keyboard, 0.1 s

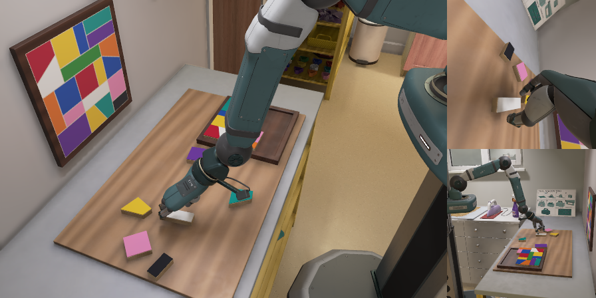R -112 694 564, -23 91 35, -83 0 -55, 32, tips 15 14 125, 15 80 126, 6 43 74. Base. Camera 746, 0 66 75, 100 0 0

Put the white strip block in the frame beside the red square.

> f4
